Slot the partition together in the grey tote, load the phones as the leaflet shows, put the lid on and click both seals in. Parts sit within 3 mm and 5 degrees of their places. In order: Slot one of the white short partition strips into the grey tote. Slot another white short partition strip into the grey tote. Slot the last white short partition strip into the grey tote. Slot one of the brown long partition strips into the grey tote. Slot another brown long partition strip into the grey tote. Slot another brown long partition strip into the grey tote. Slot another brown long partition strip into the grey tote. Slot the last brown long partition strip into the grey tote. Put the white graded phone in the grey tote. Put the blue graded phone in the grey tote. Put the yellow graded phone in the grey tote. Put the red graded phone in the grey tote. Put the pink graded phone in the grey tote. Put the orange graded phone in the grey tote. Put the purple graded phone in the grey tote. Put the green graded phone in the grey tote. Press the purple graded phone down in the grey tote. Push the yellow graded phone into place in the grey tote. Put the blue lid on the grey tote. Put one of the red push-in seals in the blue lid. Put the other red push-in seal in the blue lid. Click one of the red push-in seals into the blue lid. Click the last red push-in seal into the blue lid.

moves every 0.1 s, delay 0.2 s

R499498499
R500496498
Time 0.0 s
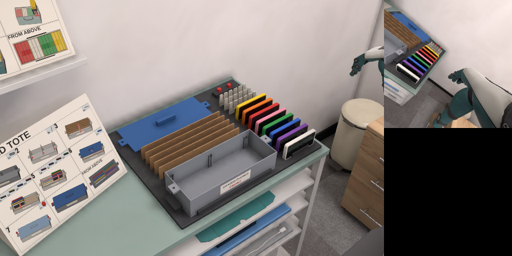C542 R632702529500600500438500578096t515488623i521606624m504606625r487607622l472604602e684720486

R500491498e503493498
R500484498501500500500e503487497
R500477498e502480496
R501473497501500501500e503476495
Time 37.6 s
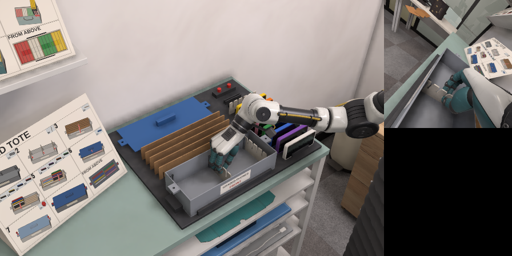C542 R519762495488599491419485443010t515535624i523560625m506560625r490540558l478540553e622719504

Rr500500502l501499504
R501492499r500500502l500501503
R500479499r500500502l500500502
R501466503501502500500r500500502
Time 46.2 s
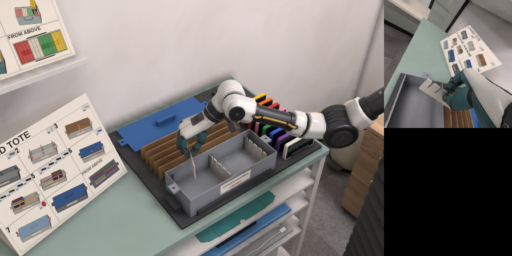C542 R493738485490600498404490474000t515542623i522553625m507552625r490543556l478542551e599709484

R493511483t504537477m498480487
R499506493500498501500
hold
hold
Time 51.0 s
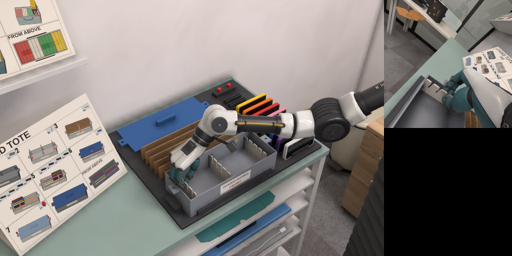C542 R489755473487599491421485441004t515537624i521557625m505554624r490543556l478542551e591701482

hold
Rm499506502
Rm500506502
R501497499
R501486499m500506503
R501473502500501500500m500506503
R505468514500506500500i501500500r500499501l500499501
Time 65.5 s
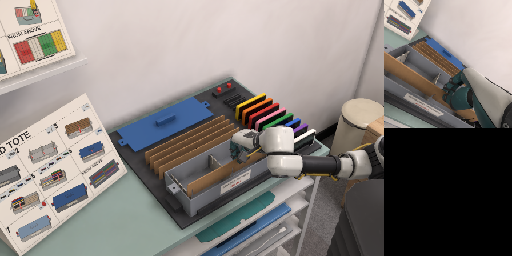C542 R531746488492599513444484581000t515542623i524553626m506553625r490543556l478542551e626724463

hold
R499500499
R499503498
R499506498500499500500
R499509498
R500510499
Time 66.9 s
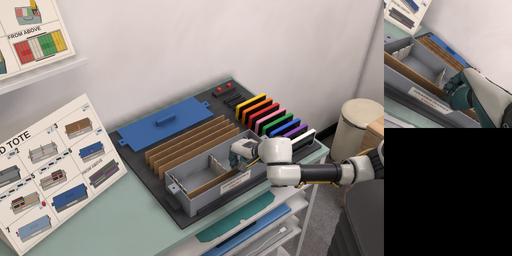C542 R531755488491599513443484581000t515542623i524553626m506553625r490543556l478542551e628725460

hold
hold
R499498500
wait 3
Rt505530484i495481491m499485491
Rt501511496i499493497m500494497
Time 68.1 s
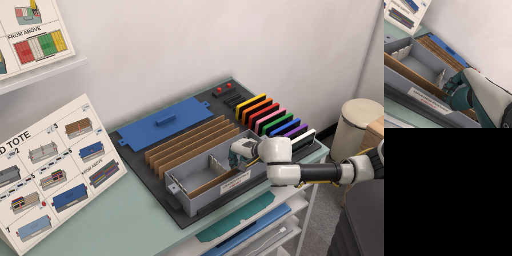C542 R531755488491599513443484581000t515540624i524554626m506555625r490543556l478542551e628725460

Ri499502500m499502500
Rt500496500m499500500
hold
Rt500495501
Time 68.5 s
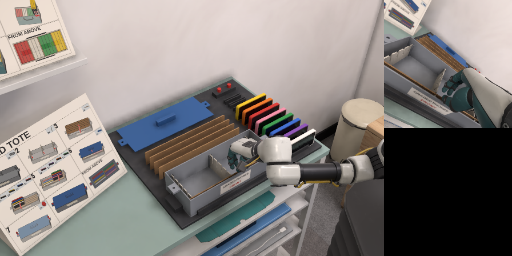C542 R530755488491599513443484581004t515539623i524558626m506558625r490543556l478542551e628725460

R500497499
R498487502t499494502
R493476508
R482477524t500498501i500501500r500499501l500499501
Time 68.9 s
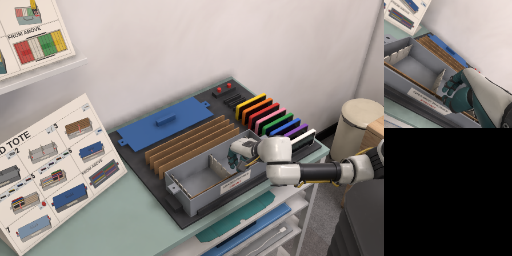C542 R530754488491599513443484581005t515538623i523558626m505558625r490543556l478542551e628725461

R472485539499500500500t500501500m501501500r500500503
R466495549499500499500r500499504l501498505
R464498551499501499500r500497505l501499504
R464499550499501499500r500498506
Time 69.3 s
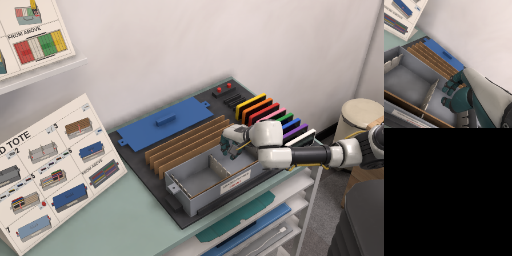C542 R523748499491599512443485581009t515535624i523559626m506558625r490543558l478541552e622720472

R464499550499500499500r500500503l501499503
R464499550499500500500r500501503
R464500550499500500500r500500502l500499502
R466505548499500500500t500499500l500500502
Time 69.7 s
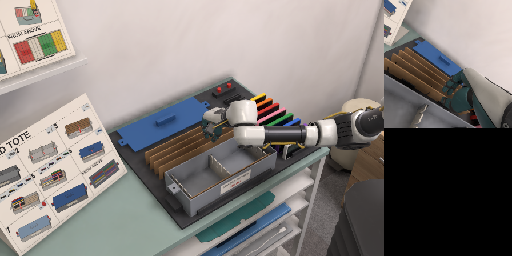C542 R509748519494599510443488581009t515535624i523559626m506559625r490541564l479539557e609713483

R470510543r500499501
R480517529500500500500
R489520514
R496515503
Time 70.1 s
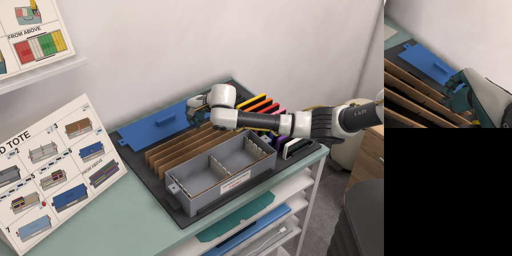C542 R497751537494599508443490582010t514534624i523559626m506559625r490540566l479539559e591708484

R500506499
R501500498501500500500
hold
hold
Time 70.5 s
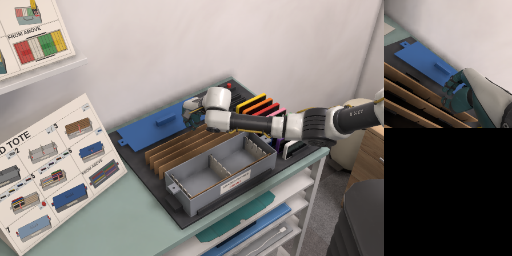C542 R495756539494599509443490582010t514534624i523559626m506559625r490540566l479539559e586708481

R500504497
R500510496
R500514496
R500513497
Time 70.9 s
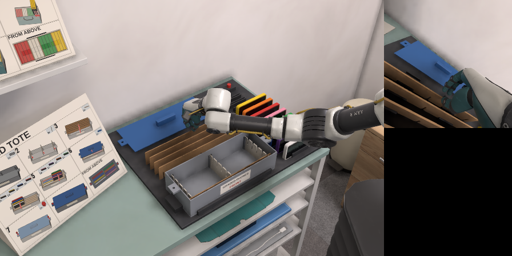C542 R495758539495599509443490582010t514534624i523559626m506559625r490540566l479539559e585708481

R501508498
hold
hold
hold
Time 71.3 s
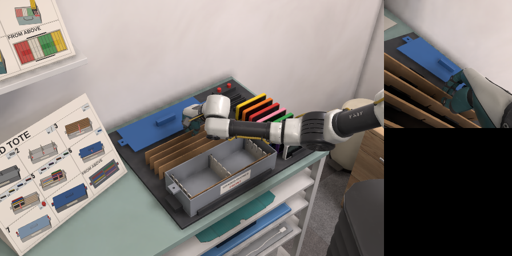C542 R495762538495599509443490582010t514534624i523559626m506559625r490540566l479539559e584709478

hold
R501497499
R502497500
hold
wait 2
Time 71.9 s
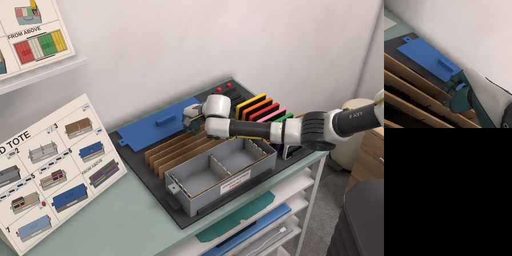C542 R495762539494599509443490582010t514534624i523559626m506559625r490540566l479539559e584709479

Rt501505500i500494499m500496500
hold
Ri500494500m500495500
Rt500504500i500496500m500495500
Rt500501500i500499500m500499500
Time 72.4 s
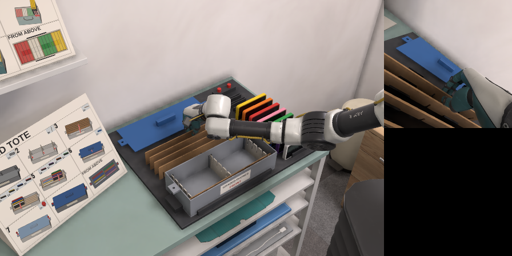C542 R495762539494599509443490582003t515537624i523555625m506556625r490540566l479539559e584709479

Rt502517493i498493496m499494496r500500499l500501499
Rt504533483i496485492m499487491r500500497l501500498
Rt506542474i495479489m498481488l501500497
Rt506539475r500500497l501501497
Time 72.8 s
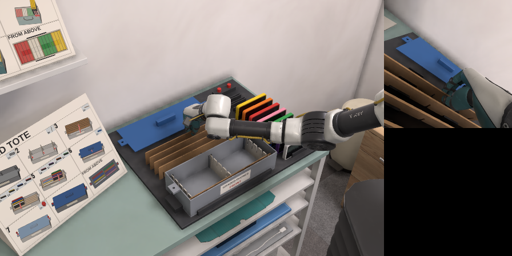C542 R495762539494599509443490582000t515539624i524553625m506554625r490540566l479539559e584709479

Rt506539476i496478489r500500497l501501497
Rm497480488r500500497
Rr500500497l500500498
hold
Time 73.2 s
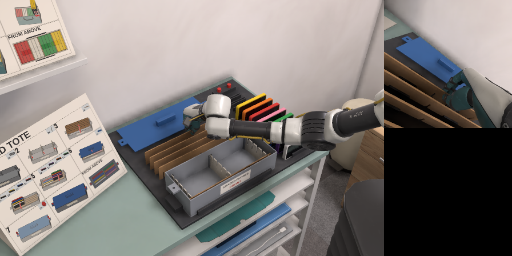C542 R495762539494599509443490582000t515542623i523553625m507553624r490540562l479540555e584709479

Rr500501497l500500498
R501496499
R501484499
R501470499r500501499l500501499
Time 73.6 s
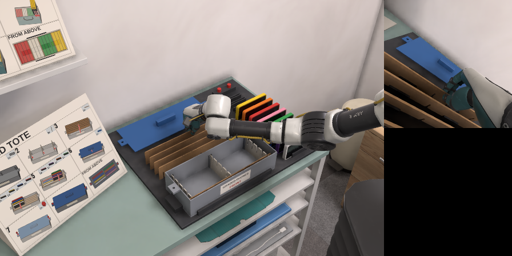C542 R495762539494599509443490582000t515542623i523553625m506553625r490540558l479540553e584709479

R501457499
R502453497
R506451490r499501499l500501499
R513457481
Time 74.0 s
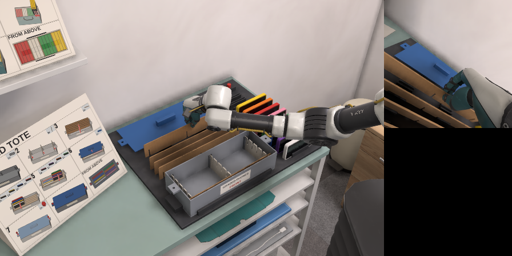C542 R495749539494599509443489582000t515542623i523553625m506553624r490541557l478541552e587707483

R523471467
R531485456
R536495449
R536498447
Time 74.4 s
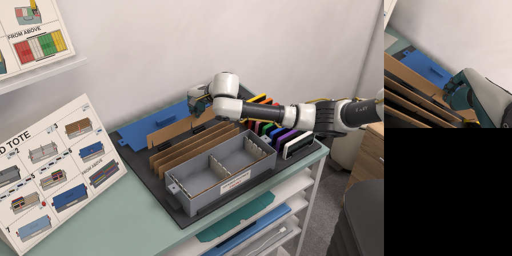C542 R501737530494599509443489582000t515542623i523553625m506553624r490542556l478542551e594706488

R536498447
R536499447
R535499448
R534500450
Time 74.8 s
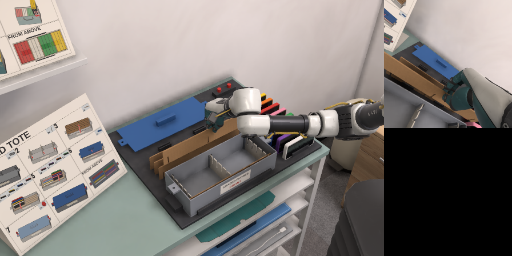C542 R514736511494599509443489582000t515542623i523553625m506553624r490542556l478542551e609709488

R525505462
R516511475
R507511488
hold
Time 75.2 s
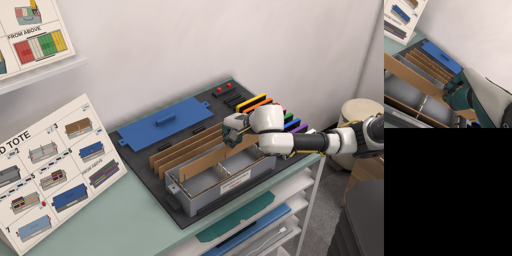C542 R526737495494599509443489582000t515542623i523553625m506553624r490542556l478542551e619717479

hold
hold
R499498498500499500500
hold
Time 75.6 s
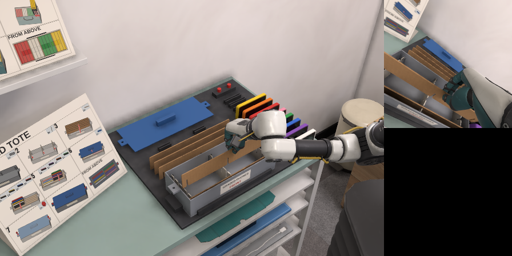C542 R527740493494599509443490582000t515542623i523553625m506553624r490542556l478542551e621719474

hold
R500500499
R500501499500500501500
R500501499501499502500
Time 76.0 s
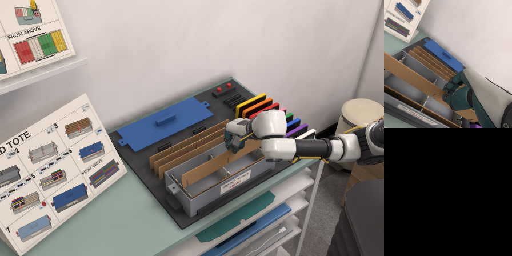C542 R527739493494599509443490581000t515542623i523553625m506553624r490542556l478542551e621719475

R500500499501499502500
R501501499501499502500
R501503499t506538477i495477488r500501499
R500507498
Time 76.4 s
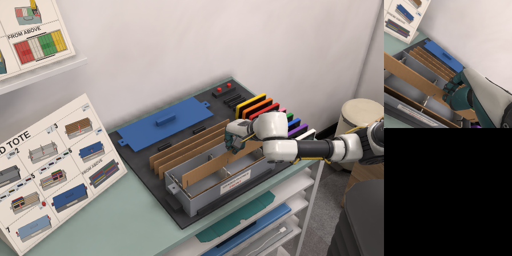C542 R527740493492599509442488581000t515542623i523553625m506553624r490542556l478542551e622719475

R500509498500500501500
R500510498
R500509499
R499506499
